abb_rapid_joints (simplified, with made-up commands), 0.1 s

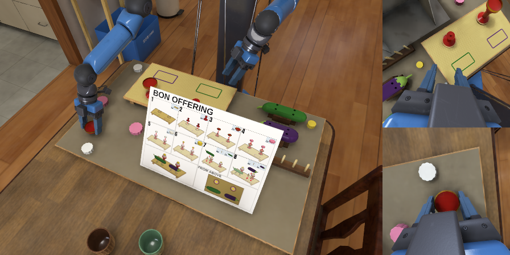R joints 11 27 49 4 -56 -12, 646 -307 760, 34 0 -94, 0 -100 0, 59. L joints -3 -34 135 20 -79 -41, 310 128 903, 36 -35 -86, -70 -71 0, 46. Torso joints 726. Base. Camera 1035 346 1595, -53 -28 -80, -44 90 -3
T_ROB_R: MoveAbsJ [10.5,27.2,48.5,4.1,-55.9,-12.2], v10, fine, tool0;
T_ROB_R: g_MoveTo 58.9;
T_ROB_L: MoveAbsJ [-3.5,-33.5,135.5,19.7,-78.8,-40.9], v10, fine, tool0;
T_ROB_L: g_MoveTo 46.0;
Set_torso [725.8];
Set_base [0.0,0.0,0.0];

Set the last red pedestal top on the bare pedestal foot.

T_ROB_R: MoveAbsJ [9.0,22.3,62.1,3.1,-64.5,-9.8], v600, fine, tool0;
T_ROB_R: g_MoveTo 50.1;
T_ROB_L: MoveAbsJ [-3.3,-33.6,135.5,19.8,-78.8,-41.1], v10, fine, tool0;
Set_base [0.0,-0.1,0.0];
